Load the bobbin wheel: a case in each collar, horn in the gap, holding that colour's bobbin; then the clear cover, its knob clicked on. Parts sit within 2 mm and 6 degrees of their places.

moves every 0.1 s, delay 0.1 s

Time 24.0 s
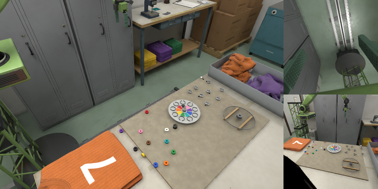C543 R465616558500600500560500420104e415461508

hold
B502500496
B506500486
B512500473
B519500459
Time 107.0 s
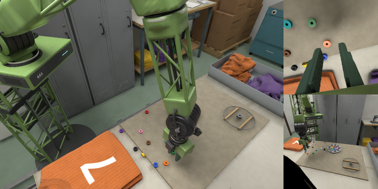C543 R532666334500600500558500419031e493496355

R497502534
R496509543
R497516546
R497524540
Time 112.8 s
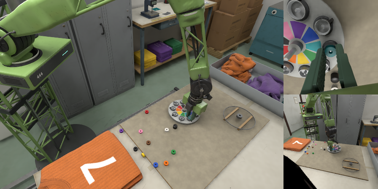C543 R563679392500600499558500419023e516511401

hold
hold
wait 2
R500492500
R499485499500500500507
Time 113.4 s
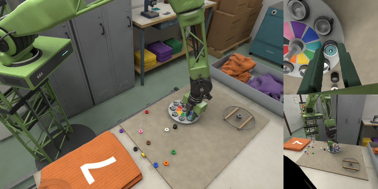C543 R563679392500600499558500419026e516511401

R496484494
R490490488
R481496476
R471498466
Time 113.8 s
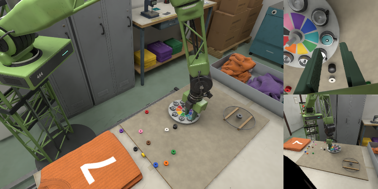C543 R560674389500600499558499419033e513506399

R465499456
R460500452
R458500450
R458500449
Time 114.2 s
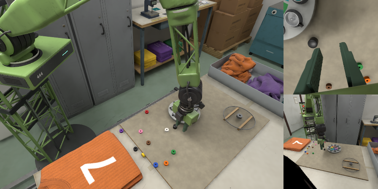C543 R545673370500600499558499419033e508502384

R459500449
R459500449
R460500450500500500500
R461501453
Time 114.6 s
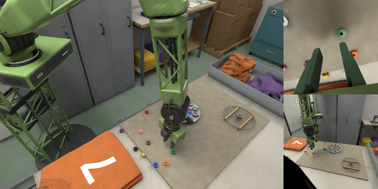C543 R525673346500600500558500419033e497499360

R468506461
R476512471
R487515484
R494514493
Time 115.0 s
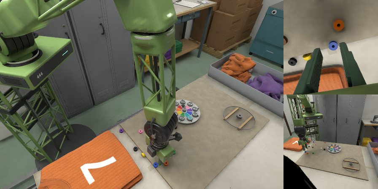C543 R515677333500600500558500419033e491500349

R498508498
hold
R500500500
hold
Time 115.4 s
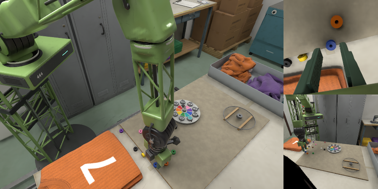C543 R514679332500600500558500419033e492504346

hold
hold
R500505500
R501510500
R501513500
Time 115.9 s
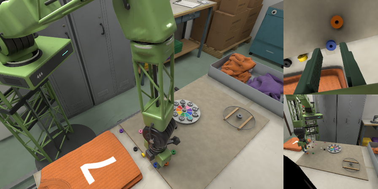C543 R514680332500600500558499419033e492504346

R500511500
R500508499
R500504499
R500501500
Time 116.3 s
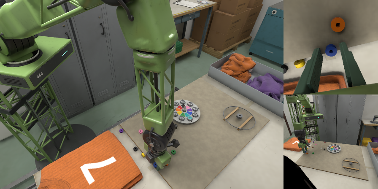C543 R514685332500600500558500419033e494508345

R500500500500500500482
hold
hold
hold
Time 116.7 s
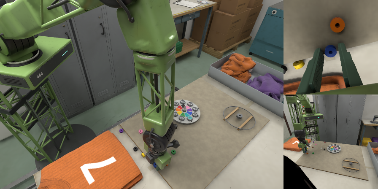C543 R514685332500600500558500419023e494509345

hold
hold
R500492500500500500494
R501483501
R504470505
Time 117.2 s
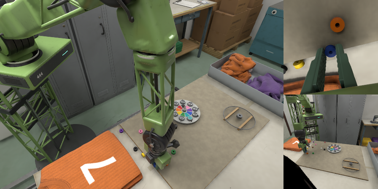C543 R514684332500600500558500419020e493508345

R509463512
R519467522
R527479532
R536491541
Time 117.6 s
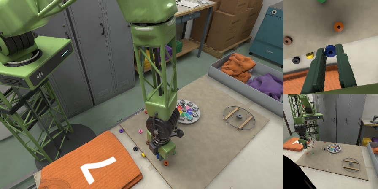C543 R518670337500600500558499419020e491496353

R540496546
R542499548
R541501549
R541501549
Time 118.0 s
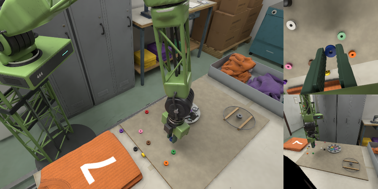C543 R535668356500600499558500419020e499496370

R541500548
R541501548
R541500548
R541500547
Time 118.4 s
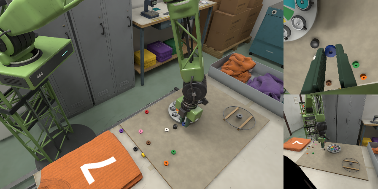C543 R554668379500600499558500419020e509500393

R539500544
R531501536
R523503527
R513506515
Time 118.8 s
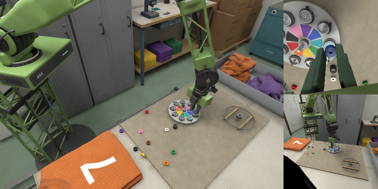C543 R569669396500600499558500419020e514505406

R506509507
R502507501
hold
R500500500
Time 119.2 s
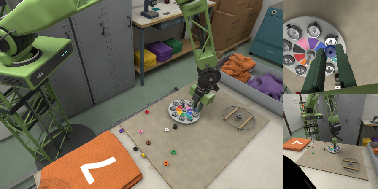C543 R572671399500600500558500419020e515507407

hold
R500501500
R500507500
R500513500
R500515500
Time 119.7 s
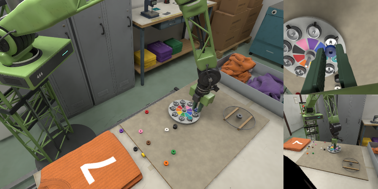C543 R572672399500600500558500419020e516508407

R499512500
R499509500
R500507500
R500505499
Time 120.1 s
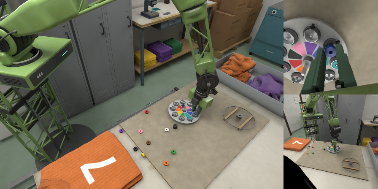C543 R571678399500600500558500419020e518513407

R500504500
hold
hold
hold
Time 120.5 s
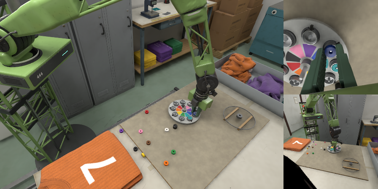C543 R571680399500600500558500419020e518514407

R500499499500500500510
R500499500500500500506
hold
R500500500
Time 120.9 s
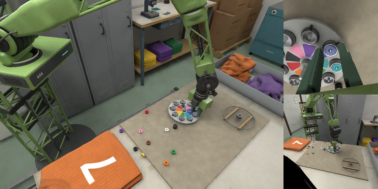C543 R571679399500600500558500419027e518514406

hold
hold
hold
R500492500
R499484500500500500507
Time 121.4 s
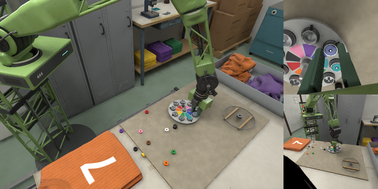C543 R571679399500600500558500419026e518514406

R493475499
R486474497
R473481494
R459492491
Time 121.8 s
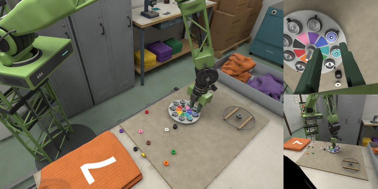C543 R567669398500600500558499419033e514505406

R447499489
R441499488
R438499487
R438500487
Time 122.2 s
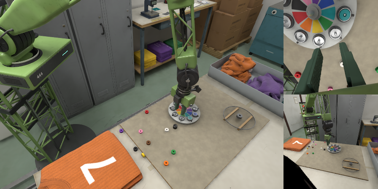C543 R541668392501600500558499419033e507494399

R438500487
R438500487
R438501487
R438500487
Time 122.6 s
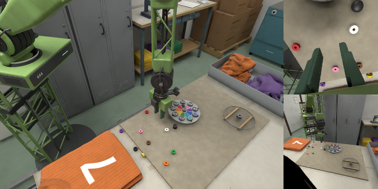C543 R518668388501600500558499419033e504491393

R438500487
R438501487500500501500
R440508487
R444515488
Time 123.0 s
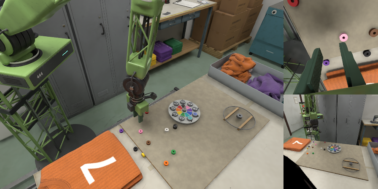C543 R492669382501600500558500419033e500489381

R453524490
R465529493
R480526496
R491517499
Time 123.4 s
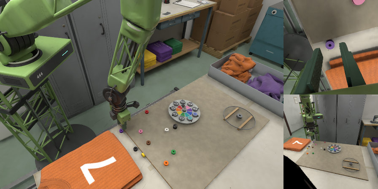C543 R474679378500600500558500419033e502502367

R497508500
hold
hold
hold
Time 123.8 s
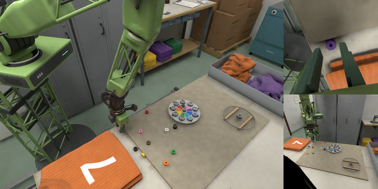C543 R472682378500600500558500419033e504508364

R501505500
R501510500
R501513500
R501511500
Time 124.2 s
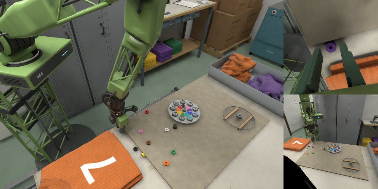C543 R473685378500600500558500419033e505511364

R501508500
R500504500
hold
hold
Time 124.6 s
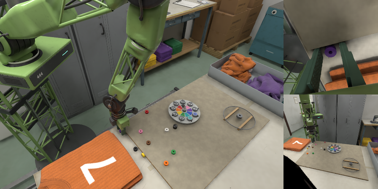C543 R473688378500600500558500419033e506514363

R500500500500500500482
hold
hold
hold
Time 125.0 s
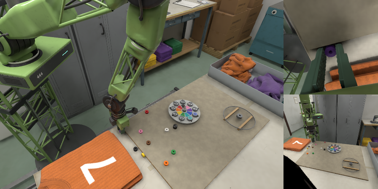C543 R473688378500600500558500419020e506515363

hold
R501500500500500500495
hold
R500500500
hold
R500499500
R500493500
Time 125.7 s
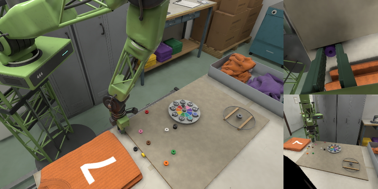C543 R473688378500600500558500419019e506514363

R501485500
R505473502
R512463504
R524460508
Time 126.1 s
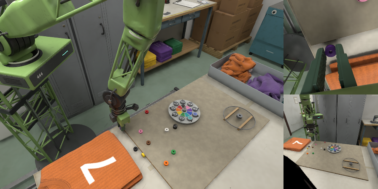C543 R475679378500600500558500419019e503507365

R536464511
R547476514
R553487517
R556496518
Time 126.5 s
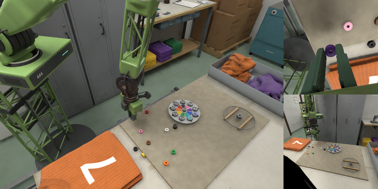C543 R491666384500600500558500419019e498488379

R557499517
R557500516
R557501517
R557501518
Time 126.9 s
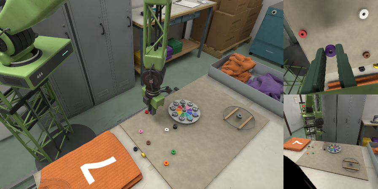C543 R518666392499600500558501419019e503488395

R557500517
R556500517
R556500517
R557500518
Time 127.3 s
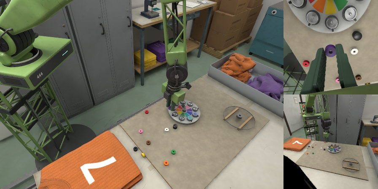C543 R539666398499600500558500419019e506491403

R556500518
R554501517
R551501515
R541506512
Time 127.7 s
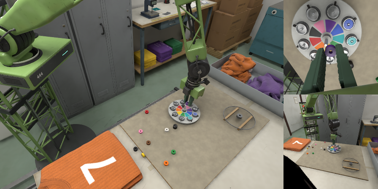C543 R565666407499600500558500419019e512500412

R531511509
R517513505
R508512503
R502507501
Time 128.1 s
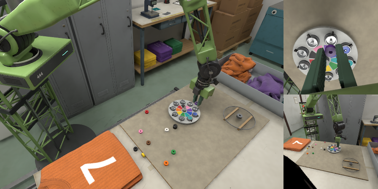C543 R574670409500600500558500419019e516506414

hold
hold
hold
R499507499
R499514499
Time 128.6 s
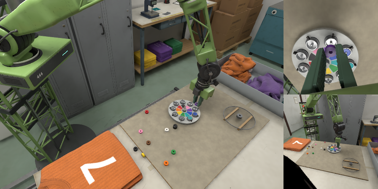C543 R574671409500600500558500419019e516508414

R499516499
R500512500
R500508500
R500507500
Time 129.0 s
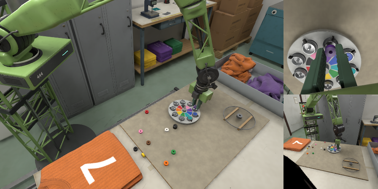C543 R574677409500600500558500419019e518512414

R500505500
R500504500
hold
hold
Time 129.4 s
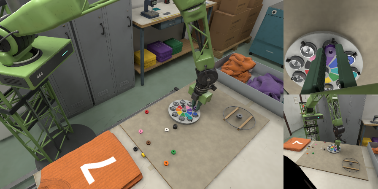C543 R574679409500600500558500419019e519514414

hold
R500500500
R500500500500500500510
R500500500500500500506
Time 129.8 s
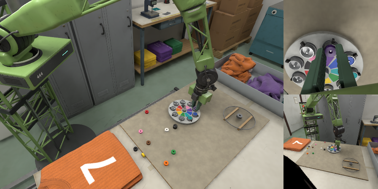C543 R574679409500600500558500419019e519514414

R500499500
hold
hold
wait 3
R500493500
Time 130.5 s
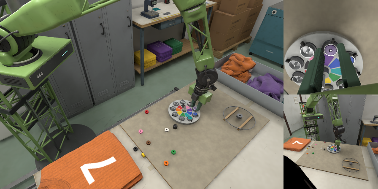C543 R574679409500600500558500419025e519514414

R499485500500500500507
R494476498
R487474494
R476480489
